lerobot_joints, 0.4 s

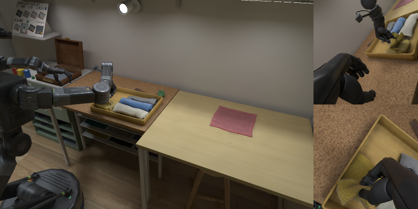R joints 83 42 -71 76 80 -92 35, 538 -253 833, -58 10 -81, 81 0 -58, 4, tips 12 31 126, 21 50 126, 4 52 126, -12 47 121, -28 49 110. L joints 92 41 -83 125 50 -57 54, 459 4 927, 17 -22 -96, -73 63 -28, 40, tips 15 -19 125, 21 -74 125, 4 -75 125, -12 -75 121, -27 -77 109. Torso joints 206. Base. Camera -507 -1132 1602, 77 35 -54, 41 -91 -1
{"right_j1.pos": 83.0, "right_j2.pos": 42.1, "right_j3.pos": -70.9, "right_j4.pos": 76.4, "right_j5.pos": 80.4, "right_j6.pos": -92.5, "right_j7.pos": 35.2, "right_grip.pos": 5, "right_thumb_x.pos": 12.4, "right_thumb_y.pos": 31.5, "right_thumb_z.pos": 125.5, "right_index_x.pos": 21.2, "right_index_y.pos": 50.2, "right_index_z.pos": 125.6, "right_middle_x.pos": 3.9, "right_middle_y.pos": 51.5, "right_middle_z.pos": 126.1, "right_ring_x.pos": -12.4, "right_ring_y.pos": 47.0, "right_ring_z.pos": 121.3, "right_little_x.pos": -27.6, "right_little_y.pos": 49.0, "right_little_z.pos": 109.7, "left_j1.pos": 92.1, "left_j2.pos": 40.8, "left_j3.pos": -83.0, "left_j4.pos": 125.4, "left_j5.pos": 50.1, "left_j6.pos": -56.6, "left_j7.pos": 54.5, "left_grip.pos": 42, "left_thumb_x.pos": 15.1, "left_thumb_y.pos": -19.3, "left_thumb_z.pos": 124.6, "left_index_x.pos": 20.9, "left_index_y.pos": -74.2, "left_index_z.pos": 125.2, "left_middle_x.pos": 3.7, "left_middle_y.pos": -74.5, "left_middle_z.pos": 125.0, "left_ring_x.pos": -12.4, "left_ring_y.pos": -74.7, "left_ring_z.pos": 121.2, "left_little_x.pos": -27.2, "left_little_y.pos": -77.0, "left_little_z.pos": 109.3, "t1.pos": 206.5, "forward.pos": 0.0, "left.pos": 0.0, "turn_left.pos": 0.0}

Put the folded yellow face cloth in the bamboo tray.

{"right_j1.pos": 84.1, "right_j2.pos": 35.7, "right_j3.pos": -72.0, "right_j4.pos": 63.6, "right_j5.pos": 81.5, "right_j6.pos": -95.7, "right_j7.pos": 29.7, "right_grip.pos": 0, "right_thumb_x.pos": 17.2, "right_thumb_y.pos": 55.7, "right_thumb_z.pos": 117.4, "right_index_x.pos": 20.0, "right_index_y.pos": 38.8, "right_index_z.pos": 121.4, "right_middle_x.pos": 4.4, "right_middle_y.pos": 44.8, "right_middle_z.pos": 123.1, "right_ring_x.pos": -12.4, "right_ring_y.pos": 47.4, "right_ring_z.pos": 121.2, "right_little_x.pos": -27.5, "right_little_y.pos": 49.8, "right_little_z.pos": 109.6, "left_j1.pos": 92.1, "left_j2.pos": 40.8, "left_j3.pos": -83.0, "left_j4.pos": 125.4, "left_j5.pos": 50.1, "left_j6.pos": -56.6, "left_j7.pos": 54.5, "left_grip.pos": 42, "left_thumb_x.pos": 15.0, "left_thumb_y.pos": -19.4, "left_thumb_z.pos": 124.6, "left_index_x.pos": 21.0, "left_index_y.pos": -74.1, "left_index_z.pos": 125.2, "left_middle_x.pos": 3.7, "left_middle_y.pos": -75.0, "left_middle_z.pos": 125.0, "left_ring_x.pos": -12.4, "left_ring_y.pos": -74.8, "left_ring_z.pos": 121.2, "left_little_x.pos": -27.6, "left_little_y.pos": -76.2, "left_little_z.pos": 109.9, "t1.pos": 206.5, "forward.pos": 0.0, "left.pos": 0.0, "turn_left.pos": 0.0}
